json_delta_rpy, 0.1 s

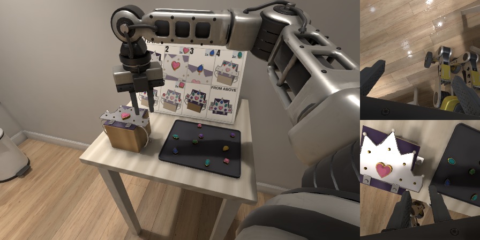R 468 -217 917, 1 0 -100, -36 -93 0, 29. L 259 362 1090, 0 0 -100, 0 -100 0, 110. Base. Head -39 39. Camera 106 -54 1189, 60 -49 -63, -63 -78 0

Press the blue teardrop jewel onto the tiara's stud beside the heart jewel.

{"right": {"position": {"x": -17.9, "y": -10.8, "z": -10.6}, "rotation": {"roll": 0.0, "pitch": 0.2, "yaw": -3.8}}}
